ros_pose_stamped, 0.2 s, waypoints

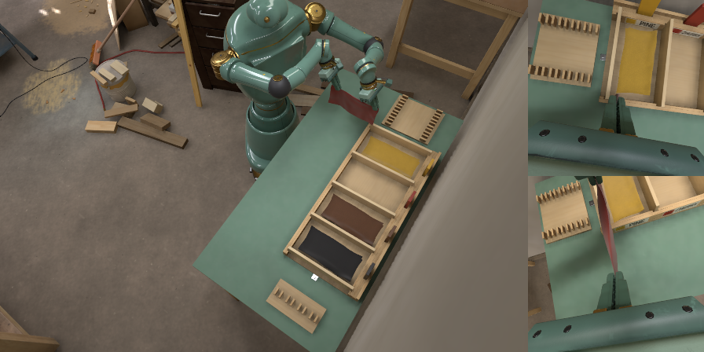R 379 168 1009, 46 15 -87, 31 -95 0, 2. L 567 231 1008, 39 13 -91, 32 -95 0, 2. Base. Camera 1236 -637 2396, -43 18 -89, 54 84 -9
right_pose: {position: {x: 0.3790, y: 0.1679, z: 1.0094}, orientation: {x: -0.956, y: -0.154, z: -0.248, w: 0.039}}
right_gripper: {position: 0.0020}
left_pose: {position: {x: 0.5675, y: 0.2310, z: 1.0077}, orientation: {x: -0.965, y: -0.157, z: -0.208, w: 0.032}}
left_gripper: {position: 0.0023}
base: {forward: 0.0000, left: 0.0000, turn_left: 0.000}

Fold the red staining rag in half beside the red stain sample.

right_pose: {position: {x: 0.3796, y: 0.1673, z: 1.0092}, orientation: {x: -0.956, y: -0.154, z: -0.248, w: 0.039}}
right_gripper: {position: 0.0003}
left_pose: {position: {x: 0.5680, y: 0.2304, z: 1.0075}, orientation: {x: -0.965, y: -0.157, z: -0.208, w: 0.032}}
left_gripper: {position: 0.0016}
base: {forward: 0.0224, left: -0.0170, turn_left: -0.003}
